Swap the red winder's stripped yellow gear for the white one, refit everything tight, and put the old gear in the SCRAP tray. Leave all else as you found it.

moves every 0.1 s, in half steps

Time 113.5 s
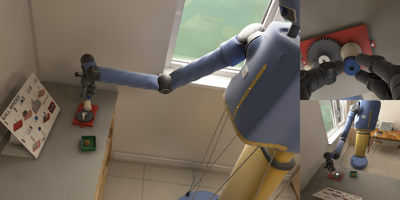C538 R438780597500600500544500590017t500480676i515519678m485519678e558736592

R501492498500598500500
R501492498501594498500
R501492498501594498500e481482494
R501492498500594500500e490494485
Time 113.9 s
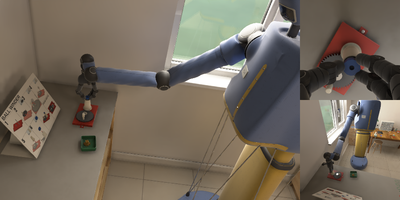C538 R437780598500600501593500536017t500480676i515519678m485519678e554732595

R502492499498594499500e492496485
R502492499498592499500e491494487
R501492496500564500500e491494489
R501492496500526500500e491496487
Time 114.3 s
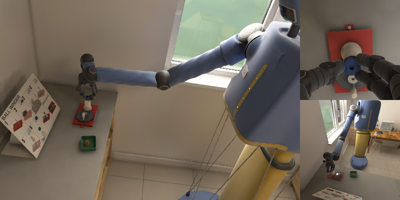C538 R437780598500600500598500481017t500480676i515519678m485519678e554731595

R502492494500504500500e491496487
Re493496488
hold
hold
R503492497500496500500t500515494m500487495
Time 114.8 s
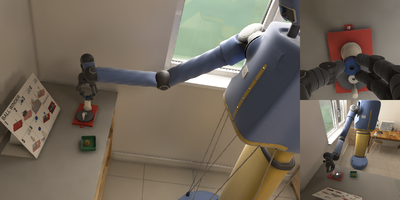C538 R437780598500600500598500480017t500480676i515519678m485519678e554732596

Rt500507498i500494498m500494498
R502492494499494502500t500499500i500501500m500501500e501506477
R502492494499492502500t500498500i500502500m500502500e503508476
R501494496500482500500t500497500i500502500m500503500e500506479
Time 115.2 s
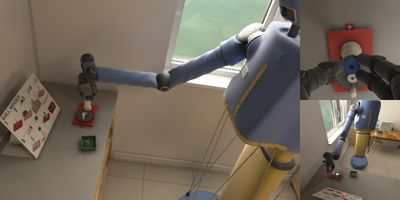C538 R437780598500600500599500485022t500477676i515522678m485521678e555733594

R503494497500466500500t500497500i500503500m500504500
R503496497500434500500t500496500i500504500m500505500
R502496499502404501500i500504499
R503498497501388502500t500498500
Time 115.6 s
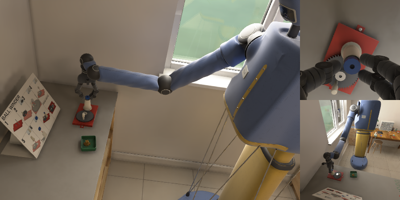C538 R437780597501600500591499542031t500473676i515526678m485526678e558736591

R505496497499386502500i500501500
R505496497499388502500t500499500
R506498495499390502500
R505496497501390502500
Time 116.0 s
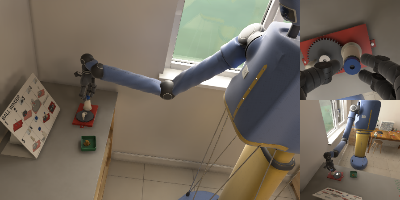C538 R438780597500600500525500597032t500472676i515527678m485526678e562742586

R504498499501388502500
R504498499499388502500
R504496499500390500500
R504496499500402500500
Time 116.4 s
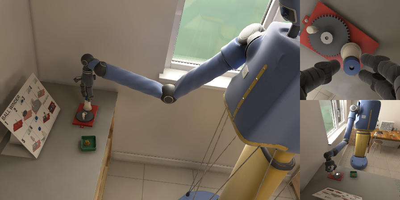C538 R438780597500600500444500583032t500472676i515527678m485526678e564745580

R504496501499414502500
R504496499499416502500
R504496499500406500500
R504498501500394500500
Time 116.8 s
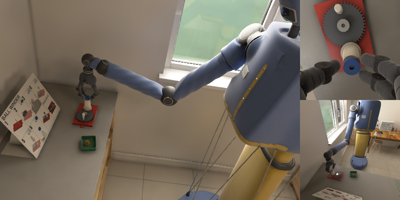C538 R438780598500600500403500526032t500472676i515527678m485526678e565745576

R502498501500390500500
R502496499500388500500
R502494501500388500500
R501496502500388500500
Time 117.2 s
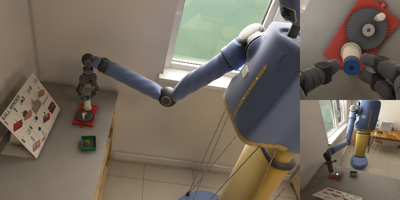C538 R438780598500600500418500442032t500472676i515527678m485526678e562744571

R500496500500388500500
R501496498500388500500
R498494499500390500500
R501496498500390500500
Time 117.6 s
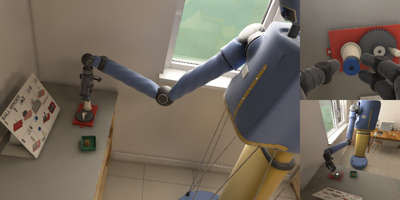C538 R438780598500600500492500400032t500472676i515527678m485526678e557740567

R501496498500388500500
R499496498500390500500
R499496498500394500500
R501496496500398500500
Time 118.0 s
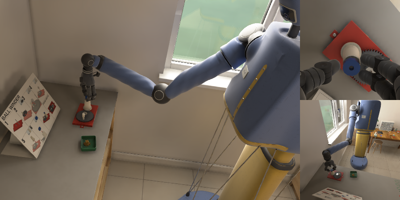C538 R437780598500600500569500428032t500472676i515527678m485526678e551734564

R502496494500402500500e481478509
R502494494502406501500e492490514
R503494497502406501500e495496517
R503494497500406500500e495498517
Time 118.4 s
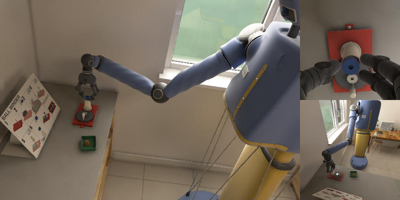C538 R437780598500600500600500494032t500472676i515527678m485526678e549732563

R503496497500418500500e497496518
R502496499500456500500
R502496499500488500500
hold
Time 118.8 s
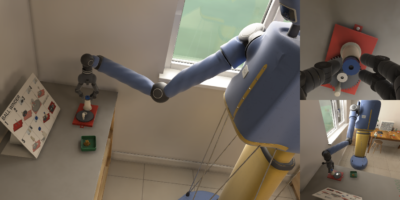C538 R437780598500600500597500522032t500472676i515527678m485526678e549731563

hold
Rt500505500i500495500m500496500
hold
Rt500505500i500495500m500496500e503506520
Rt500505500i500495500m500496500
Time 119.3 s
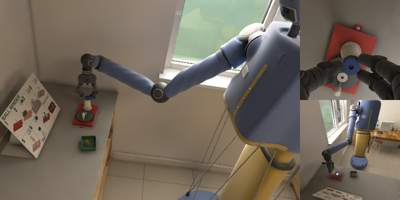C538 R437780598500600500598500522024t500477677i515523678m485523678e550732563

Rt500500501i500495500m500496500
Rt500499500i500499500m500496500
Rm500495500
Rt500507498i500495498m500497499
Rt500515495i500489496m500493497
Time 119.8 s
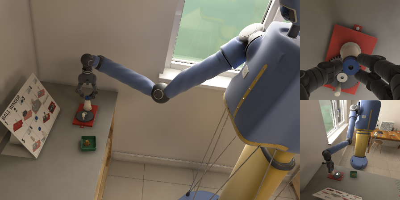C538 R437780598500600500598500522020t500477677i515520678m485519678e550732563

Rt500516494i500488496m500491496
R502494499502512501500
R502494499502548501500t500514495
R502494501500580500500
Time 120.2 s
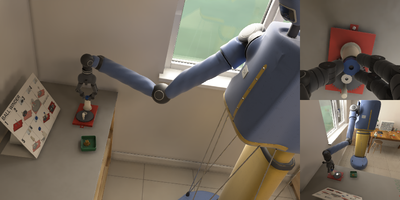C538 R437780598500600500600500497018t500479676i515520678m485518678e551734564

R504494501499598502500t500516494i500487496m500490496
R504494501499606502500t500517493i500486495m500488496
R504494501500608500500t500519492i500485494m500487495
R504494501500608500500
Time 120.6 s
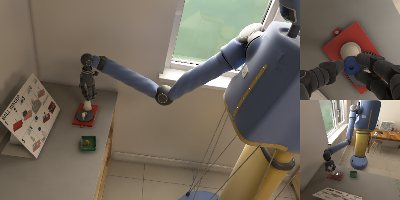C538 R437780598500600500567499425017t500479676i515519678m485518677e557739568

R504494499502608501500
R506494500502608501500
R506494500500608500500
R504494499500608500500
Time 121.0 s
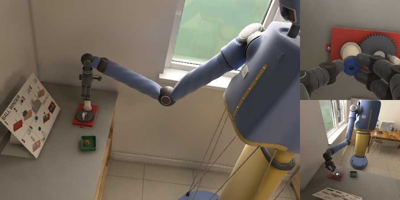C538 R438780598500600500489500401017t500479676i515519678m485518677e561743572

R505494497502606501500
R505492497502606501500
R505492497500600500500
R505494497499590502500
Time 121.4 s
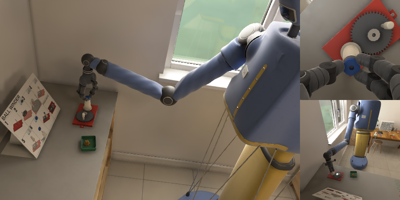C538 R438780598500600500422500438017t500480676i515519678m485518677e564745576

R503492497500590500500
R504492495500598500500
R504494495500604500500
R504492495500608500500
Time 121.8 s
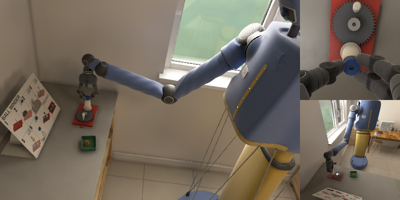C538 R439780598499600500401499511017t500480676i515519678m485518677e565745580

R502492494501608498500
R501492496501608498500
R501492496500608500500
R499492496500608500500
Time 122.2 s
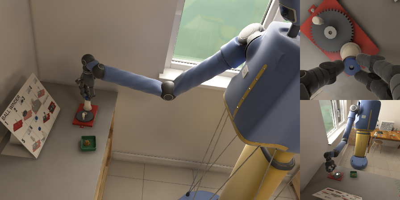C538 R438781597499600500442500581017t500480676i515519678m485518677e564743585

R499492496500606500500
R499492496500606500500
R499492496500608500500e466466517
R499492498498608499500
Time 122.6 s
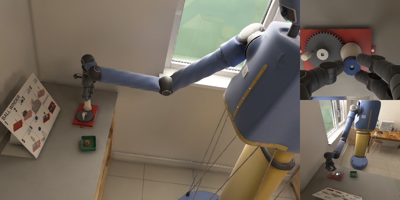C538 R438781597499600500522500598017t500480676i515519678m485519677e560738591

R499492498499604498500i500485495m500485495
R499492498501598498500
R501492498500594500500
R501492498498594499500e482484497
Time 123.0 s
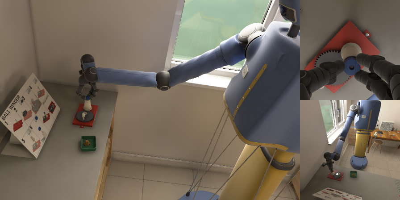C538 R437781598499600500583500555017t500480676i515519678m485519678e555732595

R501492498498592499500e487492488
R502492499500592500500e491494487
R502492499500594500500e491494487
R502492499500572500500e491496487
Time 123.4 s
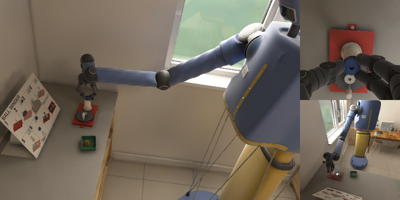C538 R437781598500600500599500489017t500480676i515519678m485518678e554731595

R503492497500532500500e491498487
hold
R501492496500500500500
hold
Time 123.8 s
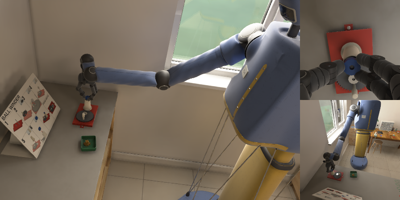C538 R437781598500600500598500480017t500480676i515519678m485518678e554731595

hold
Rt500509497i500492497m500492497
R503492497499496502500t500501500i500499500m500499500e499504483
R503492497499494502500t500499500i500501500m500501500e499506481
R501494496500492500500t500498500i500503500m500503500
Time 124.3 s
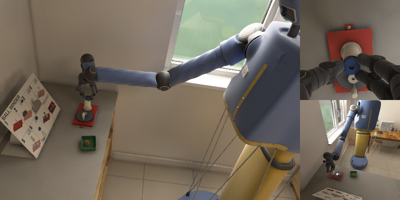C538 R437780598500600500598500482020t500478677i515521679m485519678e555732595

R501496496502482501500t500497499i500504499m500504499
R503496497502466501500t500494500i500505500m500506500
R505496497500434500500t500495500i500504499
R503494497500406500500
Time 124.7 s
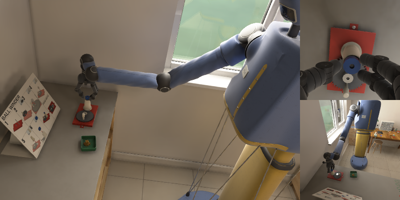C538 R437780598500600500599500511030t500473677i515526678m485525678e556734593

R503496497499392502500i500501500
R505498497499392502500
R504496499501392502500
R505496497501392502500i500499500
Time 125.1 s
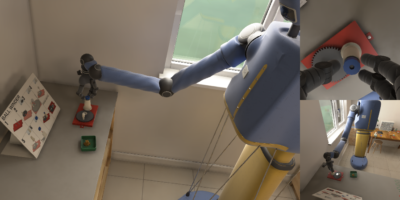C538 R437780597500600500558500582032t500472677i515527678m485526678e561740588

R505496497499392502500
R505496497500392500500
R505498497500394500500
R504496499499392502500
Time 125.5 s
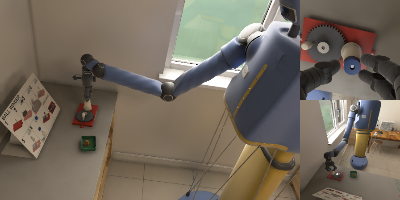C538 R438780597501600500478500597032t500472677i515527678m485526678e564743583

R506496500499392502500
R504496499499394502500
R504496501499394502500
R504498501500392500500
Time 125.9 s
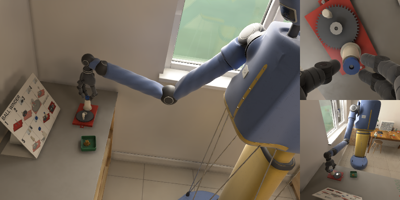C538 R438780597500600500412500548032t500472677i515527678m485526678e565745577

R504498501502392501500
R502496501500392500500
R502496501500392500500
R502496501500392500500
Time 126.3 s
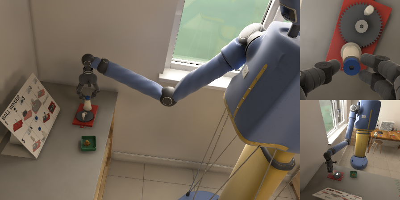C538 R439780598500600500406500466032t500472677i515527678m485526678e563744573

R502494501500394500500
R500494500500392500500
R500496500500392500500
R500496500500392500500
